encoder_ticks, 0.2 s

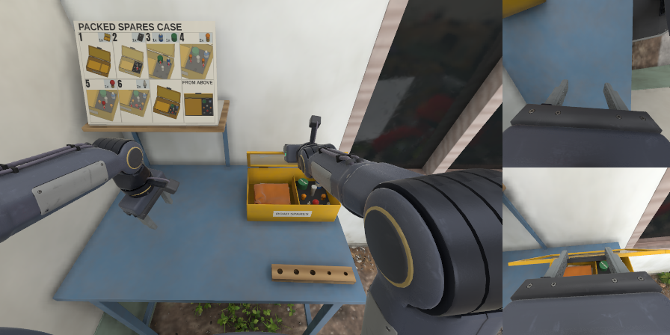R joints -63 32 -62 105 -2 1 12, 611 -151 286, 87 -1 -50, -1 -100 0, 70. L joints -5 4 -1 107 -20 63 -97, 409 248 221, 14 -4 -99, -94 29 -15, 68. Torso joints 475. Base. Head 0 41. Camera 57 1 696, 75 0 -66, 0 -100 0
1330,2415,1338,3239,2022,2057,2184,70,1992,2097,2036,3266,1819,2761,950,68,475,0,0,2048,2049,2519

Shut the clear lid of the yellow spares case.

1299,2413,1314,3278,2023,2036,2185,67,1992,2096,2036,3267,1819,2761,950,68,475,0,0,2048,2048,2518
